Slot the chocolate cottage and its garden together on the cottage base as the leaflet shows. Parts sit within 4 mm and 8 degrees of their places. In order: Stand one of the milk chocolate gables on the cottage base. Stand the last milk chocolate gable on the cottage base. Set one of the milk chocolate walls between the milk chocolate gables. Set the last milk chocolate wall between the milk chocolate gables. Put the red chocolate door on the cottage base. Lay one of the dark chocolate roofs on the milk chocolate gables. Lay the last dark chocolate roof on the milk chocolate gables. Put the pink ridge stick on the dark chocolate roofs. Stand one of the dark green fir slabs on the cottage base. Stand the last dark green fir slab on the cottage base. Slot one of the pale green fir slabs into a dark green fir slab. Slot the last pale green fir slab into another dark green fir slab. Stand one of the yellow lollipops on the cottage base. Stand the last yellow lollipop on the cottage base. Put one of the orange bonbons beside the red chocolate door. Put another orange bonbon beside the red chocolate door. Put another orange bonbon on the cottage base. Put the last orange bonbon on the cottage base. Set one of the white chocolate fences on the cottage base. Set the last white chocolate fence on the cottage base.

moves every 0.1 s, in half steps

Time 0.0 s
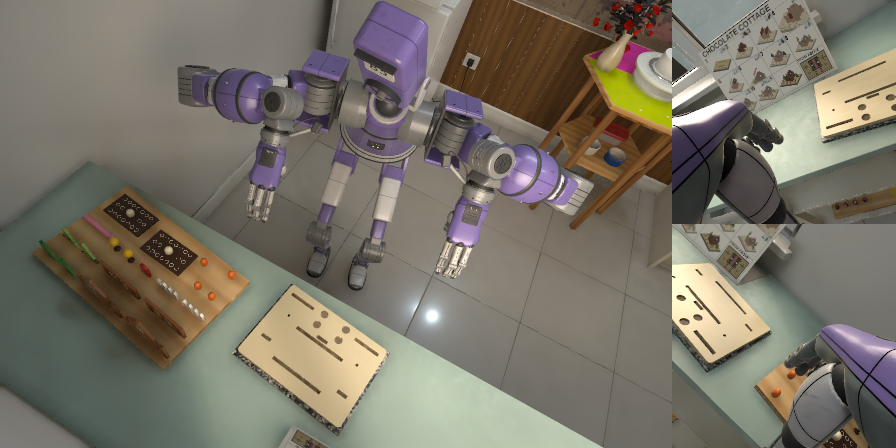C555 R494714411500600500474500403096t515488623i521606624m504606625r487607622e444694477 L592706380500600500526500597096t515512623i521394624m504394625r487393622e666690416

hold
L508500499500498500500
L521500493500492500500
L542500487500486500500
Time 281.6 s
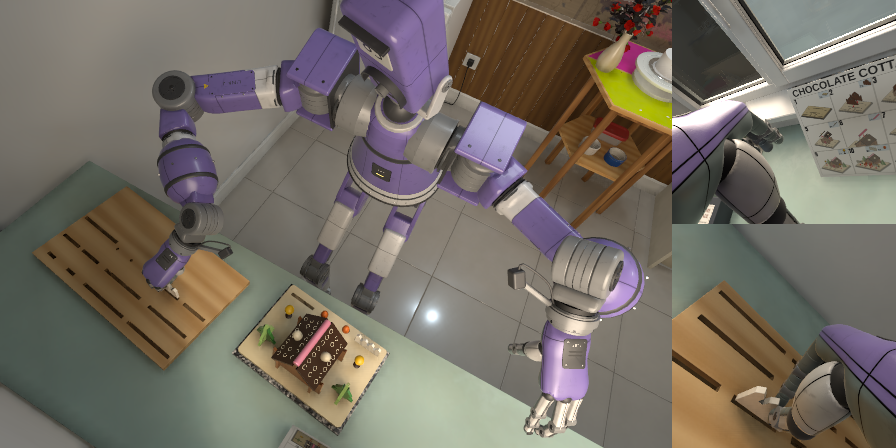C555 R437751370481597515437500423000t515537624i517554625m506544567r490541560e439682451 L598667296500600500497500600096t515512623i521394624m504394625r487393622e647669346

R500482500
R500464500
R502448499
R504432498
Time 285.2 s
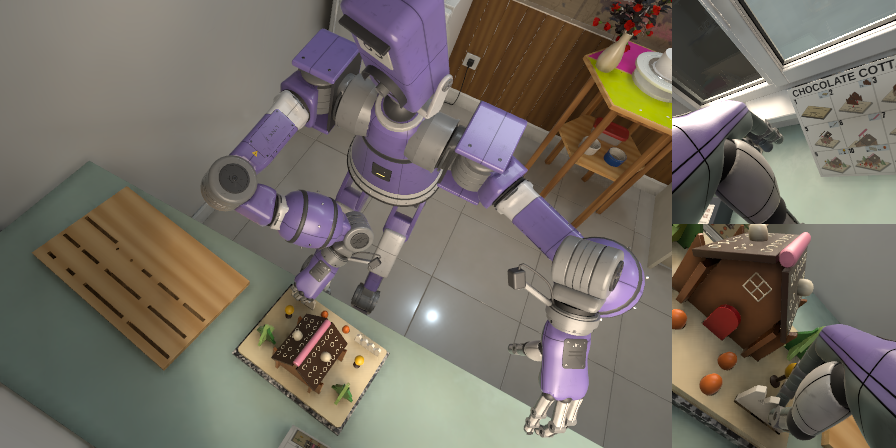C555 R518751367478597510441495420000t515537624i516554625m507545565r490542558e474677389 L598667296500600500497500600096t515512623i521394624m504394625r487393622e647668346

R498508501
R500510500
R500510500
R500508500
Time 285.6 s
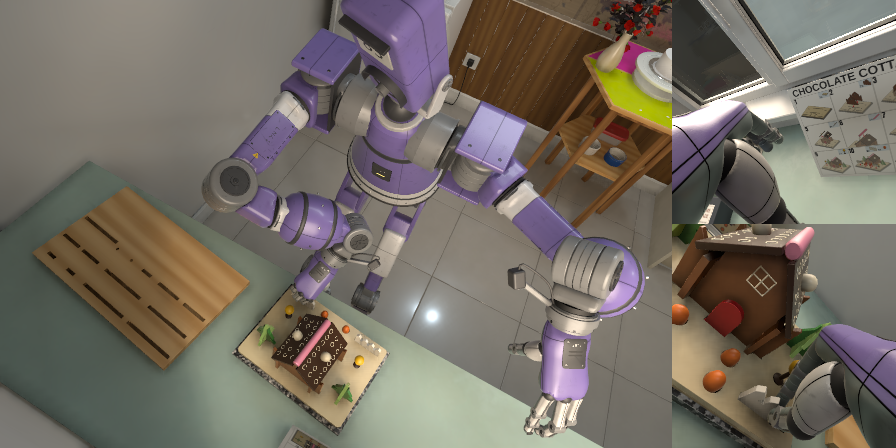C555 R518753367478597510441495420000t515537624i516554625m507545565r490542558e475678389 L598667296500600500497500600096t515512623i521394624m504394625r487393622e647668346

R500506500
R500504500
R500500500
Rt501506498
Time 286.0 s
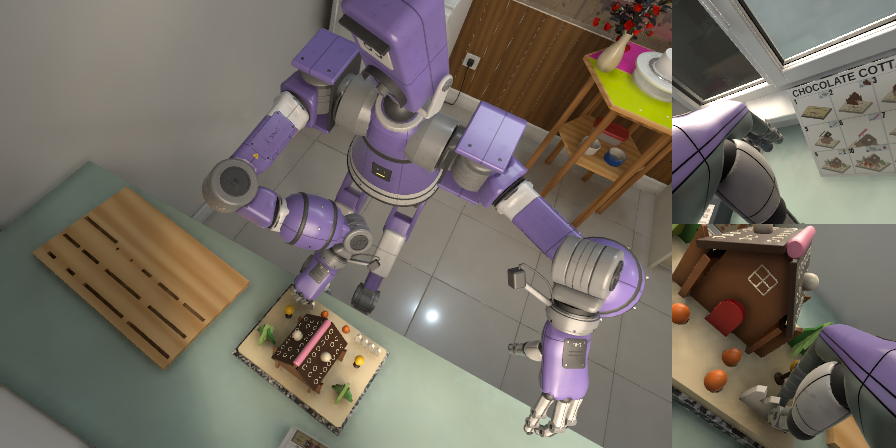C555 R518753367478597510440495420000t515538624i516554625m507545565r490542558e475679390 L598667296500600500497500600096t515512623i521394624m504394625r487393622e647668346

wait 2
Ri501494498
hold
Rt501504499i501496499
Rt500501500i500499500
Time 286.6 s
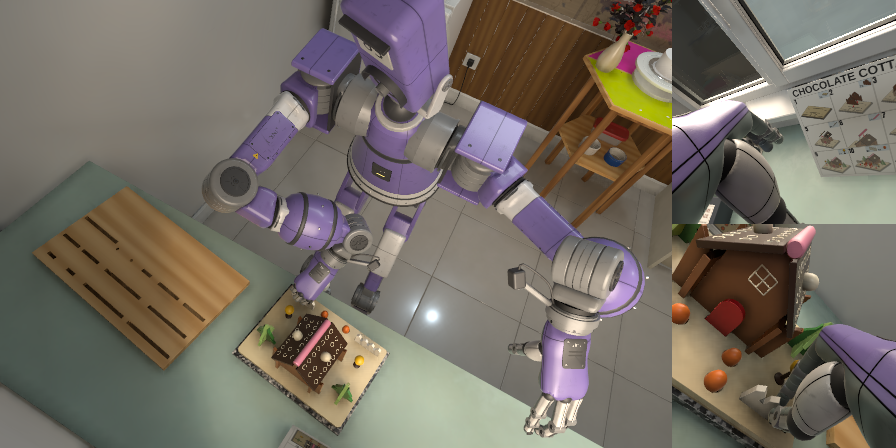C555 R518753367478597510440495420000t515538624i516554626m507545565r490542558e475679390 L598667296500600500497500600096t515512623i521394624m504394625r487393622e647668346

Rt500499500i500501500
Rt500499500i500501500
Rt500498500i500502500
Rt500497500i499503500
